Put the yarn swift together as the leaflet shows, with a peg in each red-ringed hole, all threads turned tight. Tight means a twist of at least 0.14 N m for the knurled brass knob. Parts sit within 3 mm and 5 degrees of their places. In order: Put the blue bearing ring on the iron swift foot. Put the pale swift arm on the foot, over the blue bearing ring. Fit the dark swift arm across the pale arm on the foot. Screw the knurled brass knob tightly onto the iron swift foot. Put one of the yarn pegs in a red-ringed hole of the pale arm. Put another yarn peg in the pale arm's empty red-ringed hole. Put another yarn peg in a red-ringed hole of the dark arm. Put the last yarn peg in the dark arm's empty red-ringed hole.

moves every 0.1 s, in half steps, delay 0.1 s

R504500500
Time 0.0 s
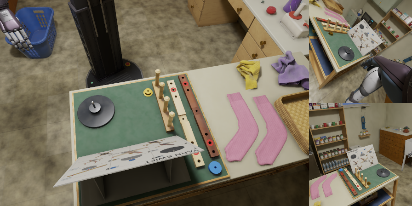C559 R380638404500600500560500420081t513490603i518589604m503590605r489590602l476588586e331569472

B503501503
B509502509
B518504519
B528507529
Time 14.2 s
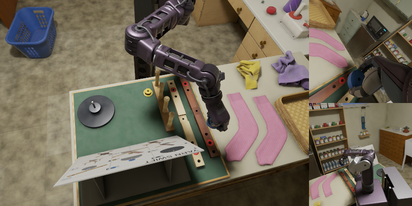C559 R564660328500600501559501420041t514509604i520562605m506563605r491536547l482535543e493615382

Re500472498
R502502504e502468498
Re502468498
R502500502e502468496
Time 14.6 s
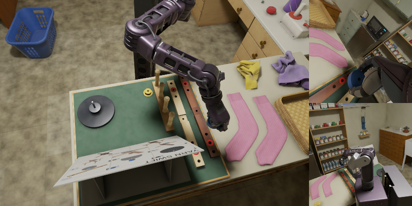C559 R564661328500600501559501420041t514509604i520562605m506563605r491536547l482535543e493609382

R502498502e504468496
R502498502e504474496
Re502482498
Rt500524495
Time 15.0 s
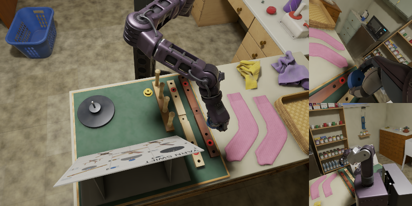C559 R564660328500600501559501420041t514509604i520562605m506563605r491536547l482535543e493603382

hold
hold
hold
hold
B496499500
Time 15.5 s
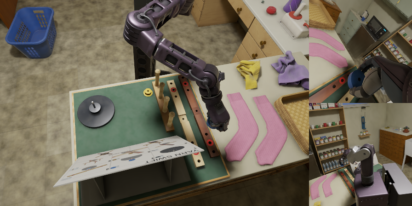C559 R564660328500600501559501420041t513509604i520562605m506563605r491536547l482535543e494603381

B489499500
B480498500
B472497500
B465496500
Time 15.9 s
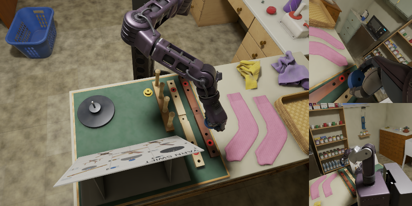C559 R559660328499600501559501420041t513509604i520562605m506563605r491536547l482535543e486603382

B459495500
B453494500
B448493500
B443493499
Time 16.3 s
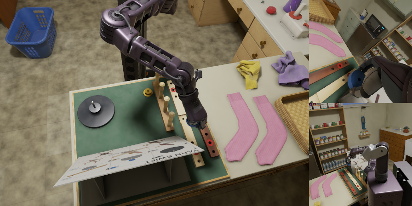C559 R539660330500600501559501420041t513509604i520562605m506563605r491536547l482535543e465603383

B439493499
B437493500
B435492500
B435492500
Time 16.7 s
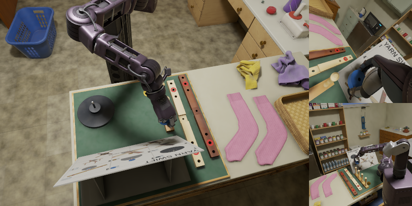C559 R511660332500600501559501420041t513509604i520562605m506563605r491536547l482535543e437603386

B435492500
B437493500
B439493499
B443493499
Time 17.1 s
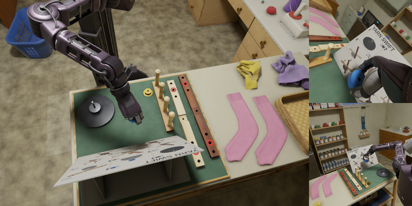C559 R483660334500600501559501420041t513509604i520562605m506563605r491536547l482535543e409603388

B447494500
B452494500
B458495500
B465496500
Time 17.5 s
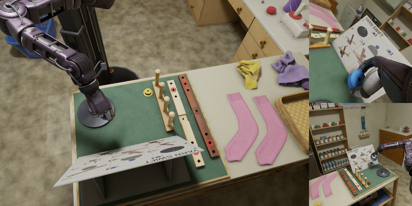C559 R459660336500600501559500419041t513509604i520562605m506563605r491536547l482535543e388603389

B472497500
Rt502524496m499487496 B479497500
B487498500
hold
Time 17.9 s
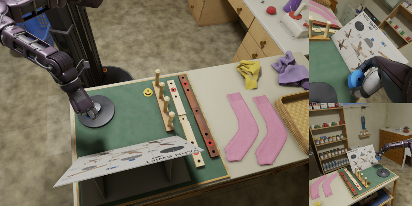C559 R448660336500600501559500419041t513509604i520562605m505563605r491536547l482535543e378603390

hold
hold
hold
hold
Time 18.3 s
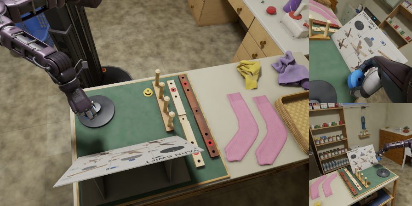C559 R448660336500600501559501419041t514509604i520562605m505563605r491536547l482535543e378603390

hold
hold
hold
R499506516500508500500
